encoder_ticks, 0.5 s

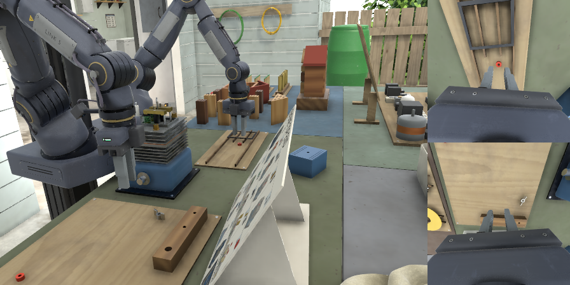R joints 10 22 -1 101 -24 55 -14, 446 -317 154, 0 0 -100, -30 95 0, 25. L joints 12 31 -6 110 -28 36 -86, 416 319 53, 0 0 -100, 100 -3 0, 24. Torso joints 524. Base. Camera 926 -806 462, -45 82 -34, 88 47 -5
2160,2304,2040,3194,1776,2678,1883,25,2189,2401,1983,3301,1725,2459,1069,24,524,0,0,2048

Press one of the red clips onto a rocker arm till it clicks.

2161,2304,2040,3194,1776,2678,1883,25,2195,2454,1969,3300,1707,2403,1085,24,524,0,0,2048
